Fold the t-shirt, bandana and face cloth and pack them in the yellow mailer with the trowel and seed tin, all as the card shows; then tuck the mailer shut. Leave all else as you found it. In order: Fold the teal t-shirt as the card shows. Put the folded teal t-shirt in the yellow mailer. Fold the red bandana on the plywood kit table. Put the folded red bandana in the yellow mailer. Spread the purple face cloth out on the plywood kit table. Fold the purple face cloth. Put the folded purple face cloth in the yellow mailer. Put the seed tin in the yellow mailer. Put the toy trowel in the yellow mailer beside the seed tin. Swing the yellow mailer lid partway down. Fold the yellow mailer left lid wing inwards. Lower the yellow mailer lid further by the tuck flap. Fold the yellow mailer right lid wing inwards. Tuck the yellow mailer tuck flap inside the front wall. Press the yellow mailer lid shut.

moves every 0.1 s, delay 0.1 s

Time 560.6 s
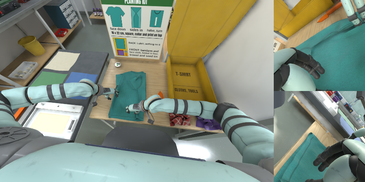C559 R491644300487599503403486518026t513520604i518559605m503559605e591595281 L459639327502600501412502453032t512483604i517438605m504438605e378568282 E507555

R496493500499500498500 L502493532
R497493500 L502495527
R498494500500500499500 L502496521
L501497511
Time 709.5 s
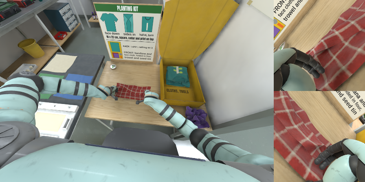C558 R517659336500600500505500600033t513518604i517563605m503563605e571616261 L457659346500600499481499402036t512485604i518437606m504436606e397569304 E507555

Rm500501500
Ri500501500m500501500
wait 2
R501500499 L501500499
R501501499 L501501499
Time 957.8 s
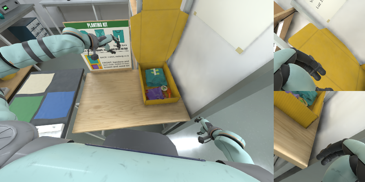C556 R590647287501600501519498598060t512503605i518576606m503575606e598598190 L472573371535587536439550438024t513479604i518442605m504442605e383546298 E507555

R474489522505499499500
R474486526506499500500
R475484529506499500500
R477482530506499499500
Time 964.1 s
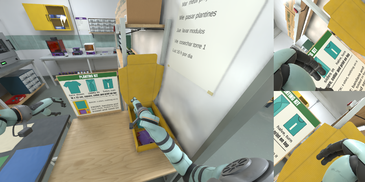C534 R496601362479577560474436572060t512503605i518576606m503575606e561625283 L408579333513586548478550416024t513479604i518442605m504442605e368553226 E477533

hold
hold
hold
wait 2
R500495505t500504500i500497500m500496500
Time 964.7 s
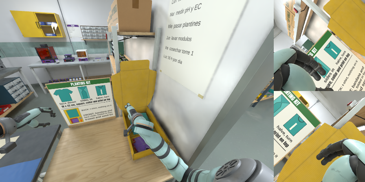C531 R487603360475577559469436570060t512503605i518576606m503575606e557626286 L401581326510586549484550415024t513479604i518442605m504442605e368554216 E473530

R498491510500499500500t500510500i500491500m500490500
R496489513501498501500t500511500i500490500m500489500
R496487516t500504500i500491500m500494500
R496485519501499500500t500503500m500497500
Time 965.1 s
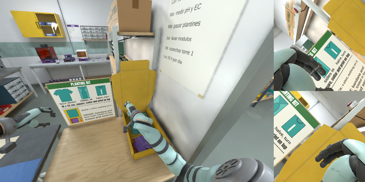C531 R486600364474577559468436570048t513509605i518570606m503569606e555625291 L401581326510586549484550415024t513479604i518442605m504442605e368554216 E473530

R496483520501498500500t500500499i500499500
R495480522501498501500t500505499i500497499m500497499
R494479523501498501500t500502500i500500499m500500499
R495477524502498501500
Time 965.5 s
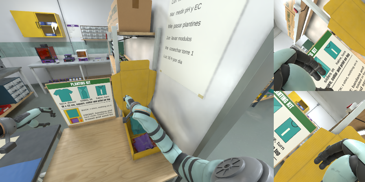C531 R483593374472576559467435568037t513514604i518563606m503563606e552620300 L401581326510586549484550415024t513479604i518442605m504442605e368554216 E473530

R494475525502497501500i500501500m500501500e496480528
R494473526501497501500e496477528
R494472526501498501500e494477526
R495470525502499501500
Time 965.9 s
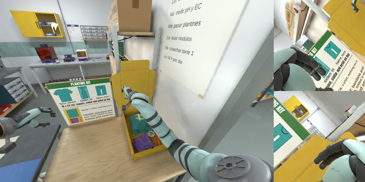C531 R479582386469574559465433566037t513515604i518564605m503564605e549611312 L401581326510587549484550415024t513479604i518442605m504442605e368554216 E473530

R497468524501501501500
R501464524501503501500
R504463524501503500500
R507463524500503500500
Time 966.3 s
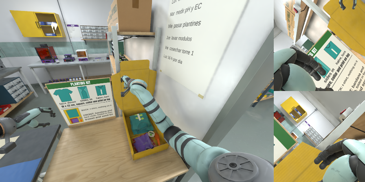C531 R477569397468573560466432565037t513515604i518564605m503564605e545600322 L401580326510587549484550415024t513479604i518442605m504442605e368554216 E473530

R510464524500503500500
R512466525501504500500
R512470526501504500500
R511475525500503501500
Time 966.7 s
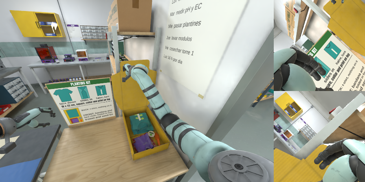C531 R481553409472573562469432567037t513515604i518564605m503564605e542587330 L401580326510586549484550415024t513479604i518442605m504442605e368554215 E473530

R511479525500503501500
R510482525501504500500
R511485525501504500500
R511487524501503500500
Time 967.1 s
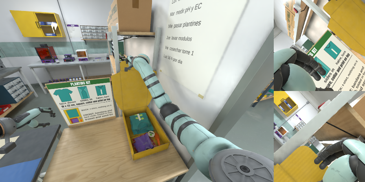C531 R485545419474573563473432568037t513515604i518564605m503564605e540575335 L401580326510586549484550415024t513479604i518442605m504442605e368554215 E473530

R511489522501503500500
R511491520
R509492518500502500500
R508494515500502500500
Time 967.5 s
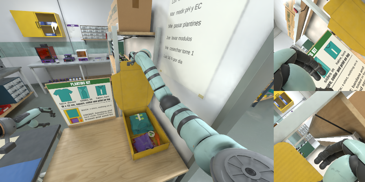C531 R490540432477573564476432569037t513515604i518564605m503564605e539566337 L401580326510586549484550415024t513479604i518442605m504442605e368554215 E473530

R507495511501502500500
R504497505
R502498500
hold
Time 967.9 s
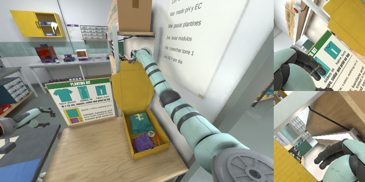C531 R492538437479573565477432569037t513515604i518564605m503564605e538560338 L401580326510587549484550415024t513479604i518442605m504442605e368553215 E473530

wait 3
R500498498
hold
R500499498
hold
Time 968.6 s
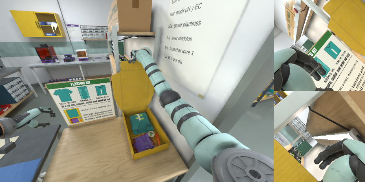C531 R492538437479573565477431569037t513515604i518564605m503564605e538560338 L401580326510587549484550415024t513479604i518442605m504442605e368553215 E473530

hold
hold
R501500499
R501503499
R501505499500501500500
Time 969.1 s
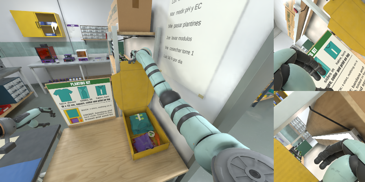C531 R492538437479573565477431569037t513515604i518564605m503564605e538560338 L401580326510587549484550415024t513479604i518442605m504442605e368553215 E473530

R501506499
R502508499
R502509499500501500500
R502511497
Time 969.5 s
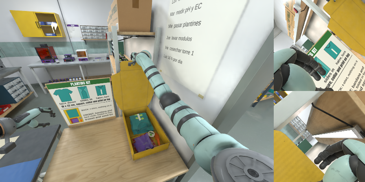C531 R492542437479573565478432569037t513515604i518564605m503564605e539563337 L401580326510587549484550415024t513479604i518442605m504442605e368553215 E473530

R503511495
R504509492
R504505489
R505501486
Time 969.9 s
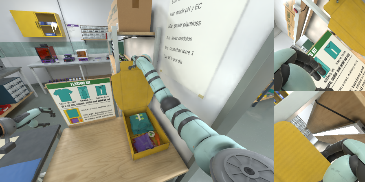C531 R493547435480573566479431570037t513515604i518564605m503564605e540568336 L401580326510587549484550415024t513479604i518442605m504442605e368553215 E473530

R506500483
R506501483
R505501484
R505500485
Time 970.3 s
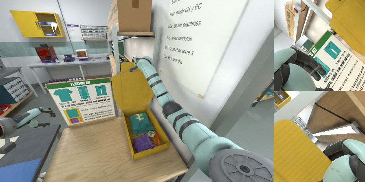C531 R495548428480573566479431569037t513515604i518564605m503564605e543575335 L401580326510586549484550415024t513479604i518442605m504442605e368553215 E473530

R505500486
R505501487501500500500e508509497
R504500488
R504500489
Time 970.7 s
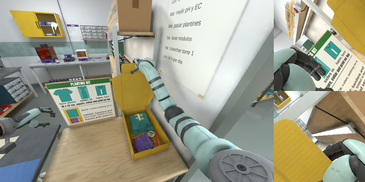C531 R497549423480572566479431569037t513515604i518564605m503564605e546580333 L401580326510586549484550415024t513479604i518442605m504442605e368554215 E473530

R503500491i500500501
R502500493
R502499494
hold
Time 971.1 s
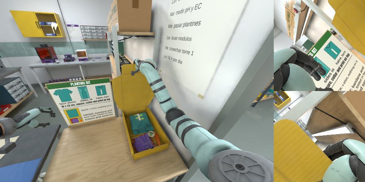C531 R498550420480572566479431569037t513515604i518564606m503564605e548583332 L401580326510587549484550415024t513479604i518442605m504442605e368554215 E473530

R501499498
Ri499499499
hold
Rt500503500i500498499m500498500
R501498498501500501500t500505500i501500500m500495500
R502498497t500505500
R502499497502500501500t500505500m500495500
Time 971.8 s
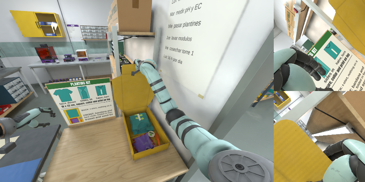C531 R498550419479572567479430569033t513517605i518563605m503562605e548584332 L401580326510587549484550415024t513479604i518442605m504442605e368554215 E473530

R502499497t500504500m500495500
R501499497501499500500t500504500m500495500
R501499497501499501500t500504500m500495500
R502499497502500501500t500504500m500495500
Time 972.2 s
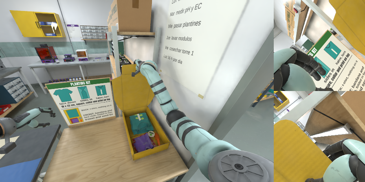C531 R498550418478570568479429567025t513522605i518563605m503556605e549585332 L401580326510587549484550415024t513479604i518442605m504442605e368554215 E473530

Rt500504500m500495500
R501499497501500501500t500504500m500501500
R501499497t500504500
R501499497501499500500t500504500
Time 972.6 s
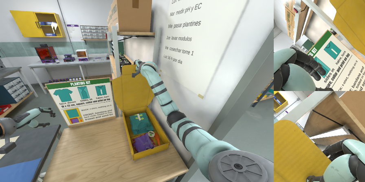C531 R498550417477569569480427566019t513527605i518563605m503552605e550586331 L401580326510587549484550415024t513479604i518442605m504442605e368554215 E473530

R502499497502499500500t500504500
R502499497502500501500t500504500
Rt500505500
R501499497501500501500
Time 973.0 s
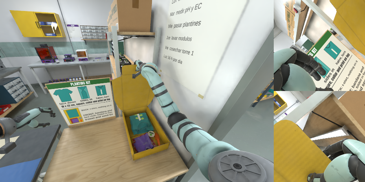C531 R499550417476567571480426564015t513531605i518563605m503554605e550588330 L401580326510587549484550415024t513479604i518442605m504442605e368554215 E473530

Rt500504500m500499500
R502499497501500501500t500503498i499497500m500498499
R502499497502500501500t500508496i499493499m500496498
Rt501512494i499490498m501495498
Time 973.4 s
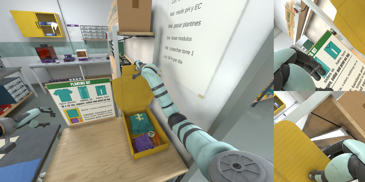C531 R499550416476566571481425563011t513535605i518563605m503554605e551589330 L401580326510587549484550415024t513479604i518442605m504442605e368554215 E473530

R502499498501499500500m501495498
hold
R501498498t501510496i500497500m500495499
Rm500495498
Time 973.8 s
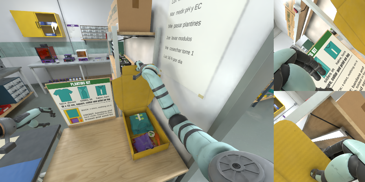C531 R499551416475565572481424562003t513539602i517557604m504552604e552589329 L401580326510587549484550415024t513479604i518442605m504442605e368554215 E473530

Ri500497500
R501499498501500501500i500496499m500494498
R502500496504500502500i500495499
R503501494507500503500
R503501493507500503500t501511496
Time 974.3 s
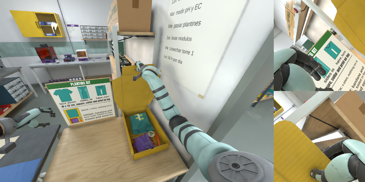C531 R499551415474561574482421559002t513539603i518556604m504551605e552591329 L401580326510587549484550415024t513479604i518442605m504442605e368554215 E473530

R503502493507499503500
R503502494508499503500
R503502494508499503500
R503503494508499503500
